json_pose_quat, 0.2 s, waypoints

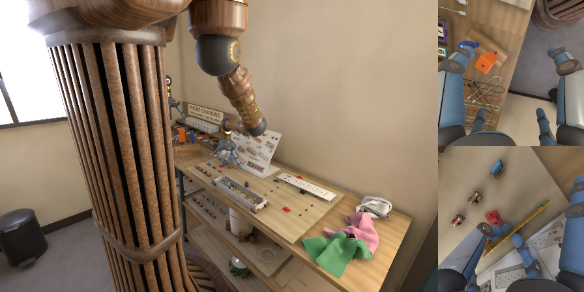R 649 146 30, 0 0 -100, 98 -21 0, 11, tips 0 -15 179, 145 0 158, 0 16 179, -146 0 158. L 498 553 291, 0 0 -100, -67 -75 0, 195, tips 0 110 179, 110 0 179, 0 -110 179, -110 0 179. Camera -393 -626 677, 72 58 -37, 63 -78 0
{"right": {"position": [0.649, 0.146, 0.030], "rotation": [0.001, 0.777, 0.629, -0.001], "gripper": 0.011, "thumb": [0.000, -0.015, 0.179], "index": [0.145, 0.000, 0.158], "middle": [0.000, 0.016, 0.179], "ring": [-0.146, 0.000, 0.158]}, "left": {"position": [0.498, 0.553, 0.291], "rotation": [0.000, -0.934, 0.357, -0.001], "gripper": 0.195, "thumb": [0.000, 0.110, 0.179], "index": [0.110, 0.000, 0.179], "middle": [0.000, -0.110, 0.179], "ring": [-0.110, 0.000, 0.179]}}

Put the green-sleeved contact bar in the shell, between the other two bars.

{"right": {"position": [0.649, 0.146, 0.029], "gripper": 0.001, "thumb": [0.000, -0.010, 0.179], "index": [0.146, 0.000, 0.158], "middle": [0.000, 0.011, 0.179], "ring": [-0.145, 0.000, 0.158]}}
